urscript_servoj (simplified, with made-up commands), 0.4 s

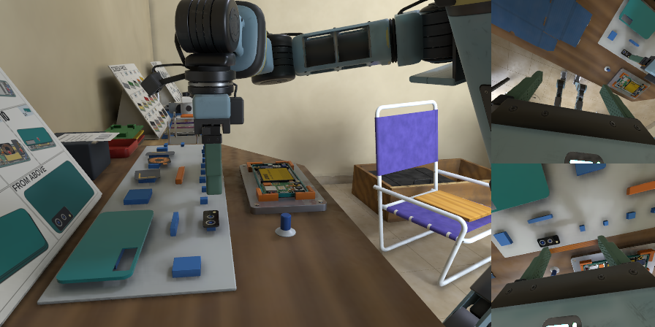R joints 110 41 -73 98 81 -100 70, 543 -218 57, 1 0 -100, -25 -97 0, 90. L joints 140 19 -74 86 -75 112 -108, 500 73 284, 0 0 -100, 0 -100 0, 110. Torso joints 320. Base. Camera 669 261 226, -33 -90 -30, -94 35 -1
right: servoj([1.9170, 0.7159, -1.2683, 1.7134, 1.4170, -1.7405, 1.2133])
right: rq_move(46)
left: servoj([2.4352, 0.3304, -1.2910, 1.5002, -1.3019, 1.9519, -1.8798])
left: rq_move(0)
set_torso([0.320])
set_base([0.000, 0.000, 0.0000])

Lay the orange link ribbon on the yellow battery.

right: servoj([1.8734, 0.9218, -1.2438, 1.9917, 1.4682, -1.7368, 1.2904])
right: rq_move(52)
